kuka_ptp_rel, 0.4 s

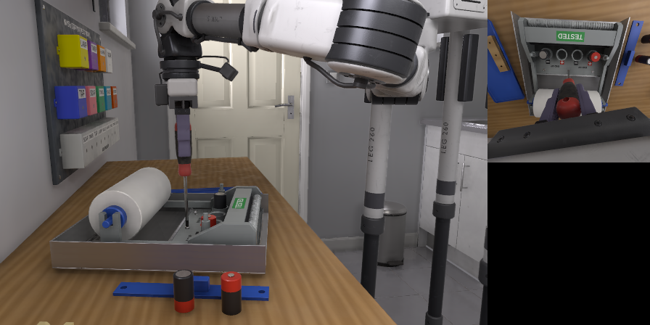R joints -44 94 77 120 79 99 118, 630 -116 171, 0 0 -100, 28 96 0, 31. Torso joints 675. Base. Camera 861 565 278, -45 -87 -19, -89 46 -1

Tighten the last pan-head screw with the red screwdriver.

PTP_REL {A1 -0.93, A2 6.14, A3 1.11, A4 -0.80, A5 -4.66, A6 -4.02, A7 -12.95}
GRIP(20.9)
